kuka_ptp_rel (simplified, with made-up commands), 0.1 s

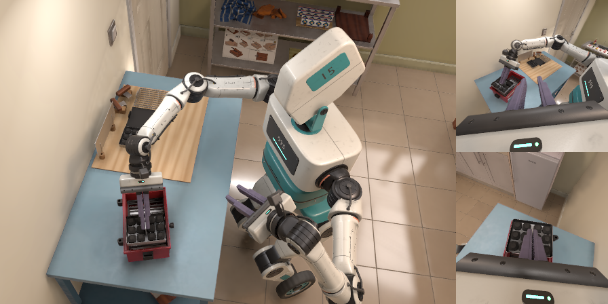R joints 103 12 -104 53 -47 57 -45, 636 48 172, 16 62 -77, 97 -25 0, 3. L joints 87 59 -31 97 -52 91 -3, 409 189 444, 20 -85 -49, -91 -35 23, 30. Torso joints 288. Base. Camera 741 697 1434, -30 -52 -80, -91 40 8

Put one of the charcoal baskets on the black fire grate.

R: PTP_REL {A1 -0.03, A2 0.07, A3 -0.02, A4 0.14, A5 -0.03, A6 -0.09, A7 0.03}
R: GRIP(0.5)
